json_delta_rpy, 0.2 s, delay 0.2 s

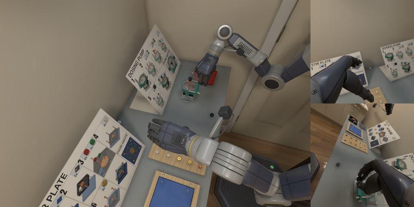R 482 -193 940, 0 0 -100, 34 94 0, 11, tips 15 34 124, 24 61 125, 6 59 125, -11 43 56, -22 41 51. L 523 193 1107, 30 -47 -83, -95 -11 -29, 96, tips 15 12 123, 21 -106 124, 4 -106 125, -13 -107 122, -28 -104 102. Base. Camera 416 454 1635, 30 -51 -81, -92 -38 -9

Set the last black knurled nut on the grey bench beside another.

{"right": {"position": {"x": -14.9, "y": 11.5, "z": -11.5}, "rotation": {"roll": 0.0, "pitch": 0.0, "yaw": -8.1}, "grip": 0.00}}
